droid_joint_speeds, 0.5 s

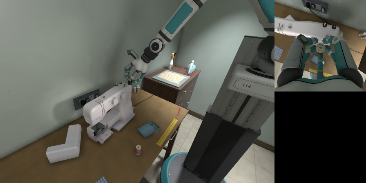R joints 72 35 111 3 -2 141, 260 -603 368, 18 -54 -82, -77 45 -46, 36, tips 0 -25 147, 23 -8 146, 12 16 148, -20 27 146, -18 -6 148. Torso joints 908. Camera 805 -138 676, -70 -51 -50, -62 78 7

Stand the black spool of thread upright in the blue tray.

[-0.09, -0.09, 0.59, 0.00, -0.50, 0.01, 0.87, 0.000, 0.000, 0.000, 0.000, 0.000, 0.000, 0.000, 0.000, 0.000, 0.000, 0.000, 0.000, 0.000, 0.000, 0.000, 0.000]
